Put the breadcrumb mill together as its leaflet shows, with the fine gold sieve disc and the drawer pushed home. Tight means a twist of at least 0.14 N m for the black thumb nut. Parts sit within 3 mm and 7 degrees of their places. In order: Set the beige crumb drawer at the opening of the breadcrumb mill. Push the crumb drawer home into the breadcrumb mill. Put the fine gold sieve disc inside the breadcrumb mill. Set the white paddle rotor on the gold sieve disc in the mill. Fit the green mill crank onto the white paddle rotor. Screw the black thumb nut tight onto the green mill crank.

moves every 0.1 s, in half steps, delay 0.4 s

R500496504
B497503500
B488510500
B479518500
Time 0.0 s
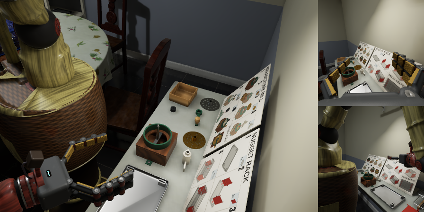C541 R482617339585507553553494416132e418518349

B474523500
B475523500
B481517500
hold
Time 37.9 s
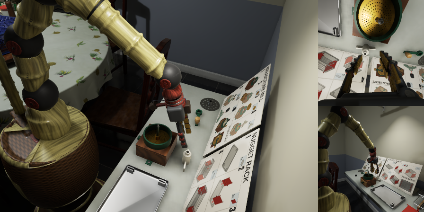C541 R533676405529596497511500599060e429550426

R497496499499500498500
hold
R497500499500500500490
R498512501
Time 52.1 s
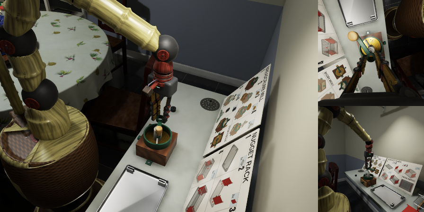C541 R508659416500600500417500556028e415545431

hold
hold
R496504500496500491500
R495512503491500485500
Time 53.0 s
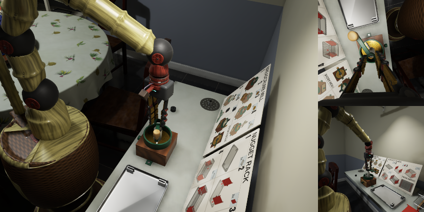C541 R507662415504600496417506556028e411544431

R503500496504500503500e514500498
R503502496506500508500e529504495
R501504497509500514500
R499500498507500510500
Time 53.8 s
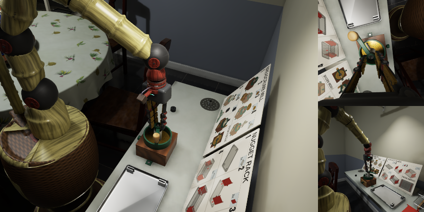C541 R507666415505600496417506556028e414545431

R500508500503500505500
R498508501502500504516
hold
hold
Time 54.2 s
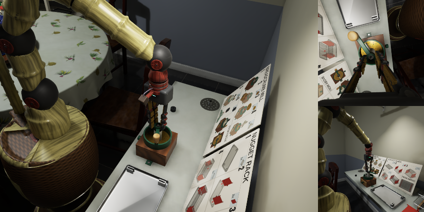C541 R507666414503600498417503556028e415545430

hold
hold
hold
hold
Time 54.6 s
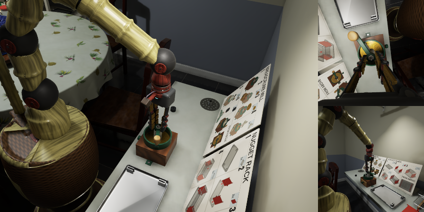C541 R507668414500600500417500556028e418546430

R497496499
hold
hold
hold
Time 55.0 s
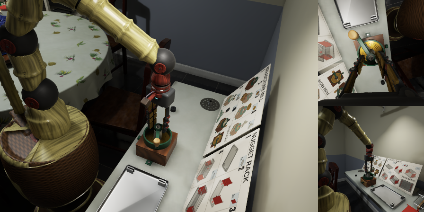C541 R507668414500600500417500556044e418546430

R497480504500498500500
R501468511500494500505
R508480536499484498500
R515506561500472500506
R521524574500466500500
R522530576502464499500
R520532575502464499500
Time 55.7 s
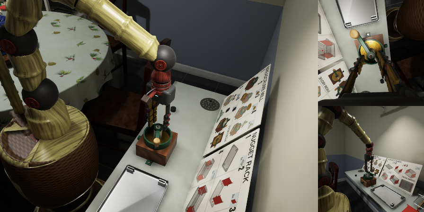C541 R507665415500600500416500554044e417545430

R520532575502464499500
R520532577502462499500
R520532577502462499500
R520534575502464499500
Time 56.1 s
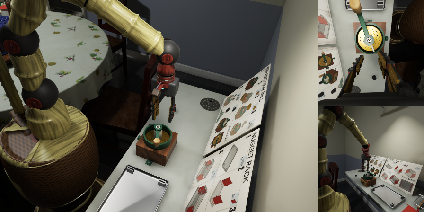C541 R512669430500600499406500533050e422546433

R521534574502464499500
R522532576502464499500
R520532577502464499500
R520532575502464499500
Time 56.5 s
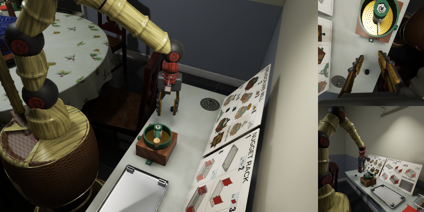C541 R517677446499600499400499506050e430550438

R520530572503466496500
R516524559503472496500
R509516542502478499500
R505506520
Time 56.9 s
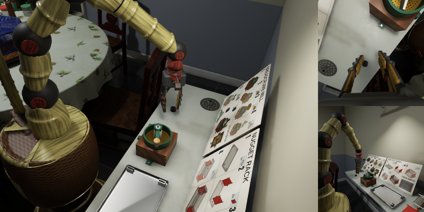C541 R522685463499600499402499479050e439554444

R500500504
hold
hold
R498512501500498500494
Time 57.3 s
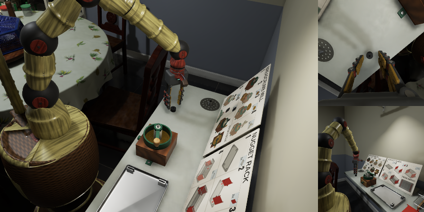C541 R526691476500600499409499458050e446559450

R501528502
R500534500
R497528499
R496514500
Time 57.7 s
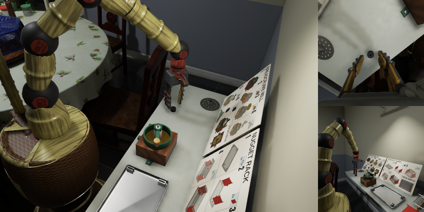C541 R527691476500600500410500457050e446559451

hold
hold
R497496499500500500471
hold
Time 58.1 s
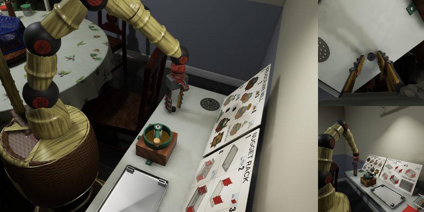C541 R527698476499600500410499456044e450562452

hold
hold
hold
hold
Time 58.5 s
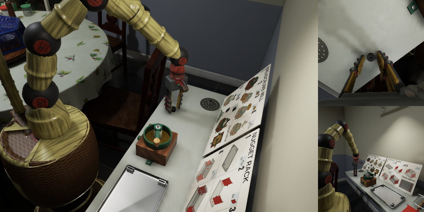C541 R527699476499600500410499456041e450562452

hold
hold
hold
hold
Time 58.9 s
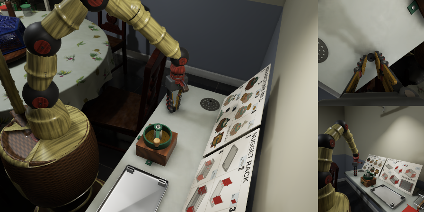C541 R527699476499600500410499456026e450562452

R497480499
R496462495501498497500
R491450476501494497500
R482446453500488500500
